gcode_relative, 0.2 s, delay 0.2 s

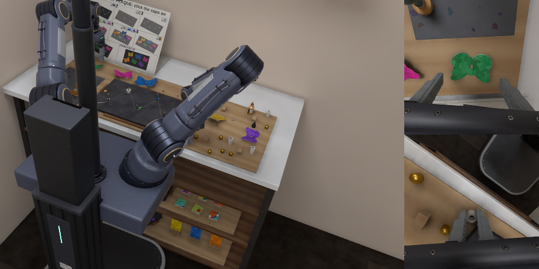R 309 -203 875, 0 0 -100, -64 77 0, 16. L 607 393 920, 0 0 -100, 14 99 0, 95. Base. Camera -795 -530 1905, 74 18 -65, 34 -93 13

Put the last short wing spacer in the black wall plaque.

T1 G91 G1 X0.0 Y0.7 Z5.7 A0.0 B0.0 C0.0 S13.0
